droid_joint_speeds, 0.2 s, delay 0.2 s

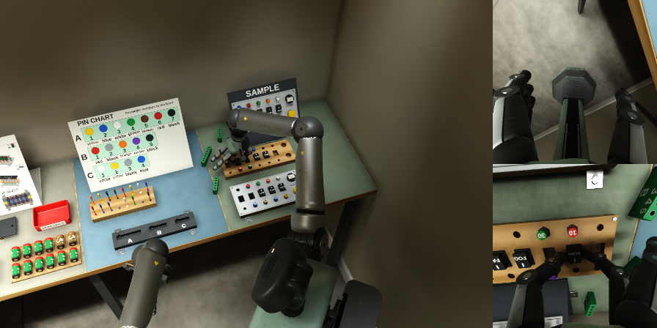R joints -23 126 -3 87 -58 35 64, 467 -599 892, 4 3 -100, 76 65 4, 25, tips 0 -22 145, 23 102 129, 0 21 147, -23 99 132. L joints 128 13 -112 102 -70 33 -92, 484 22 947, 0 0 -100, 0 -100 0, 126, tips 0 76 145, 23 -74 147, 0 -74 147, -23 -74 147. Torso joints 595. Base. Camera 4 425 2385, 23 -55 -80, -92 -38 0

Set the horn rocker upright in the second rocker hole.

[-0.01, 0.00, 0.01, 0.01, 0.01, -0.01, 0.01, 0.89, 0.000, 0.010, 0.000, 0.000, 0.000, 0.000, 0.000, -0.005, 0.000, 0.000, 0.000, 0.000, 0.00, 0.00, 0.00, -0.01, 0.00, 0.00, 0.00, 0.00, 0.000, 0.000, 0.000, 0.000, 0.000, 0.000, 0.000, 0.000, 0.000, 0.000, 0.000, 0.000, 0.000, 0.000, 0.000, 0.00]
